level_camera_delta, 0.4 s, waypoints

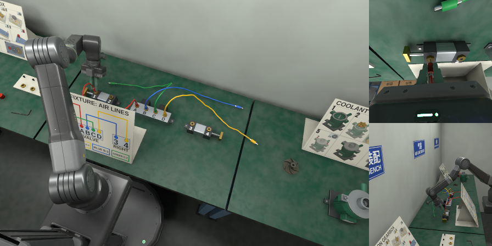R -437 1005 680, -14 84 -53, 97 0 -25, 13. Base. Camera 1088, 3 90 43, 100 -3 0

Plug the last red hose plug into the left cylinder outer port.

R500505500500500500488 B500500500
